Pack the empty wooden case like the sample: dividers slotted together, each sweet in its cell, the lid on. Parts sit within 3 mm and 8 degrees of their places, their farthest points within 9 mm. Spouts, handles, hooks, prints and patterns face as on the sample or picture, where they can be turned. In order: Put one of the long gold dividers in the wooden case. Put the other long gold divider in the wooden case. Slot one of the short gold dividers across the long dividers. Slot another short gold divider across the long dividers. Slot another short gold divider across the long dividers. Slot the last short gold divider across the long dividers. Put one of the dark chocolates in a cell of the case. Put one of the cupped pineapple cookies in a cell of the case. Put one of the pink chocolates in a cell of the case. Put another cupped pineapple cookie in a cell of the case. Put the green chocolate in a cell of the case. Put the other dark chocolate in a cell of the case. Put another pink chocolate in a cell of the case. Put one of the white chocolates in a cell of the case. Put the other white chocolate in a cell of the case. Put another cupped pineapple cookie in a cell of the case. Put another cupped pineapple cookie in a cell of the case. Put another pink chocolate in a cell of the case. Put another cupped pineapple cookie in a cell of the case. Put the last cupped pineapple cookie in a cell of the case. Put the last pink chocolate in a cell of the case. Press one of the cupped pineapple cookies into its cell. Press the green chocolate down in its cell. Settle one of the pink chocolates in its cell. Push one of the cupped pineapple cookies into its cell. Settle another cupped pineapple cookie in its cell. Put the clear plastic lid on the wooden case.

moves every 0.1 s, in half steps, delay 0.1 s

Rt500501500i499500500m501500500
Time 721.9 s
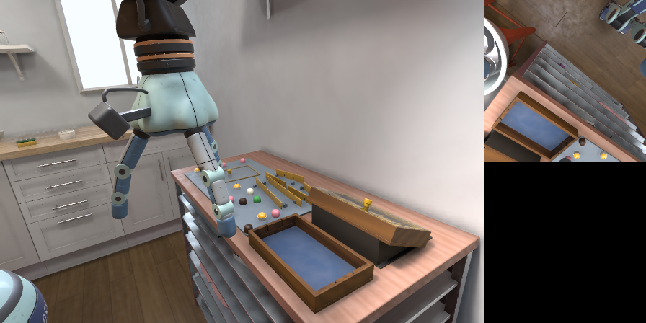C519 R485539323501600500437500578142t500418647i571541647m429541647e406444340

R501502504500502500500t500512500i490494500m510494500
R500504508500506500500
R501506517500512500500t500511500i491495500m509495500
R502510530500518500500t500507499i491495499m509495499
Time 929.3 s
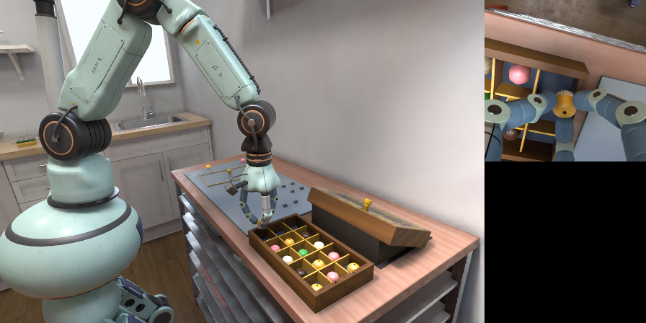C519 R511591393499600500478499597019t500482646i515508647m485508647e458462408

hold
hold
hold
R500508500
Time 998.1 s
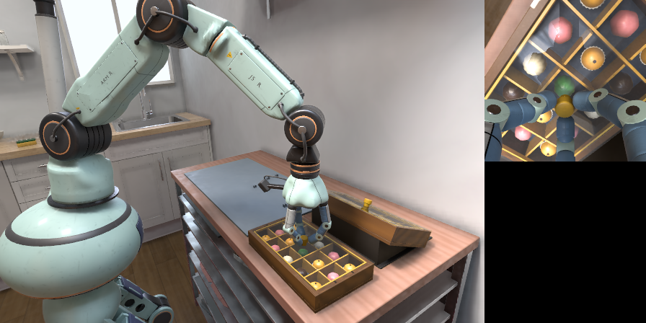C519 R533593377499600498579502562020t500481646i516509646m485509646e470476400

Rt500495500
hold
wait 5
R500498500
R500492500
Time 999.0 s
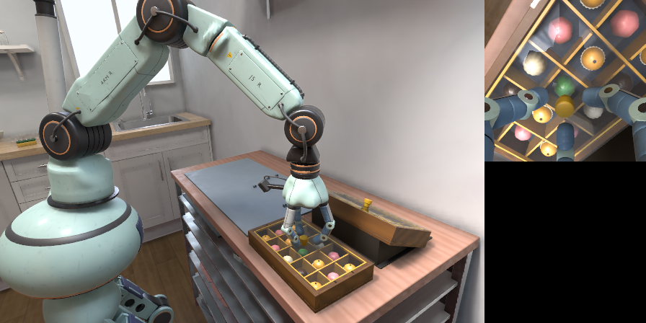C519 R533593377499600498579502562037t500474646i523513646m477513646e470476400

R498482500
R498460500
R498436500
R496414498
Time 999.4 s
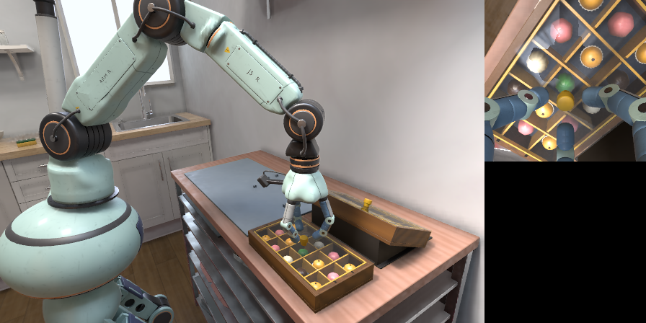C519 R533589377499600498579502562037t500474646i523513646m477513646e468473400

R491406495
R483416490
R475440487
R468466482
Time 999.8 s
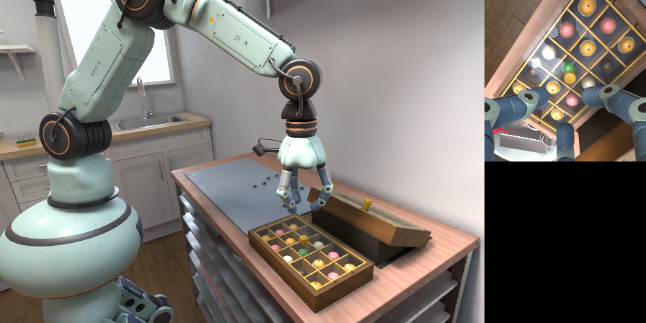C519 R530570375500600498579501562037t500474646i523513646m477513646e459464402

R462488479
R468496482
R479500487
R489500495
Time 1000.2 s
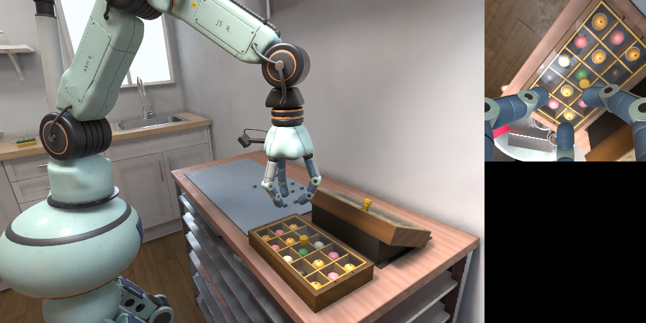C519 R523565371500600498579501562037t500474646i523513646m477513646e453459401

hold
R500500500
hold
hold
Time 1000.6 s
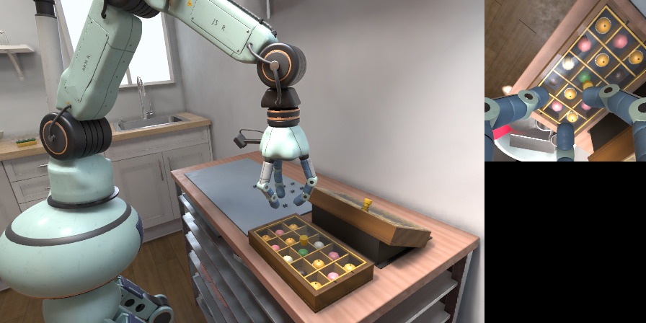C519 R522565371499600498579502562037t500474646i523513646m477513646e453459401

hold
hold
hold
hold
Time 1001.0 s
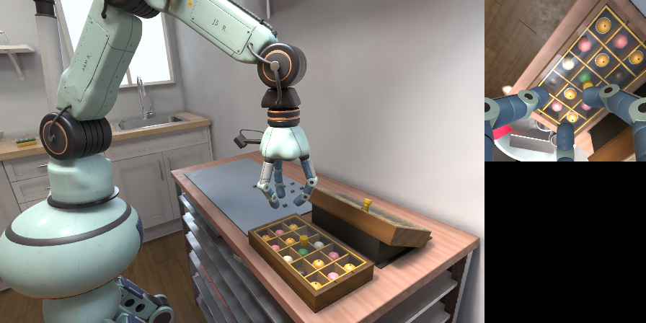C519 R522565371499600498579502562037t500474646i523513646m477513646e453459401

hold
hold
hold
hold
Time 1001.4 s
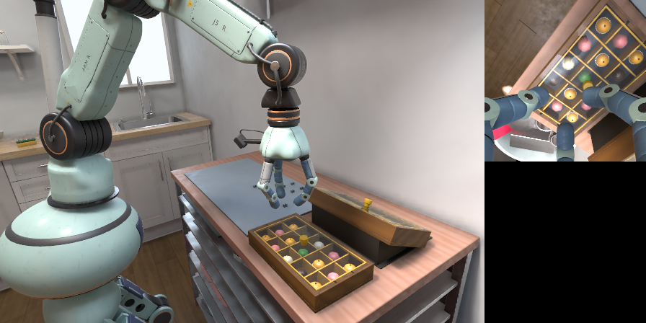C519 R522565371499600498579502562037t500474646i523513646m477513646e453459401

done
